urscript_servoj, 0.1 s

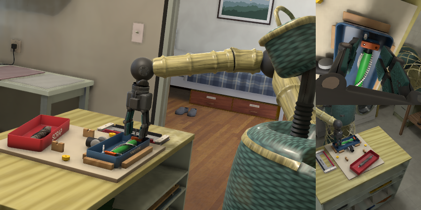R joints 126 31 61 97 -60 -79 -59, 746 -85 83, 0 0 -100, -91 -41 0, 47. Torso joints 440. Camera -547 1063 575, 70 -68 -22, -67 -73 11
servoj([2.2078, 0.5352, 1.0613, 1.7013, -1.0446, -1.3780, -1.0231])
rq_move(148)
set_torso([0.440])

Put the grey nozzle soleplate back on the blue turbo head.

servoj([2.2372, 0.5351, 1.0498, 1.6482, -1.0117, -1.4119, -0.8910])
